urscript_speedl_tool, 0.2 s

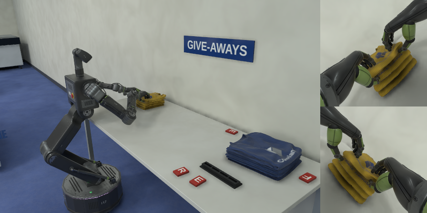R -166 741 2262, 30 83 47, 44 -56 70, 25, tips 16 32 121, 21 69 124, 4 74 124, -12 76 121, -28 78 109. L -234 743 2354, 55 83 8, -82 56 -15, 40, tips 15 -21 124, 21 -76 125, 4 -77 125, -12 -76 122, -28 -78 109. Base. Camera 828, -1 34 94, 100 3 0

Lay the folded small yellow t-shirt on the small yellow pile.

speedl(in_tool([0.000, 0.007, 0.012, 0.23, 0.00, 0.01]), a=5) # right
rq_move(241) # right
set_thumb([-0.005, -0.029, 0.012]) # right
set_index([0.000, 0.003, 0.003]) # right
set_middle([0.000, -0.010, 0.006]) # right
set_ring([0.000, -0.021, 0.000]) # right
set_little([0.000, -0.022, 0.000]) # right
speedl(in_tool([0.002, -0.006, 0.013, -0.22, -0.01, 0.00]), a=5) # left
rq_move(236) # left
set_thumb([0.010, -0.090, -0.027]) # left
set_index([0.000, 0.052, -0.011]) # left
set_middle([0.005, 0.033, -0.006]) # left
set_ring([0.000, 0.024, 0.000]) # left
set_little([0.005, 0.024, 0.000]) # left
set_base([0.000, 0.000, 0.00])
